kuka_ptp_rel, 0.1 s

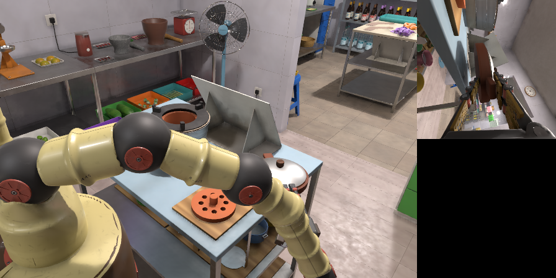R joints 21 76 29 47 93 101 -61, 736 26 860, 31 93 19, -6 -18 98, 36. Torso joints 267. Base. Camera 126 -585 1569, 39 76 -52, 90 -44 1

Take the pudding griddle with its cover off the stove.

PTP_REL {A1 -0.04, A2 0.21, A3 -0.08, A4 -0.12, A5 0.27, A6 0.28, A7 0.21}
GRIP(1.2)
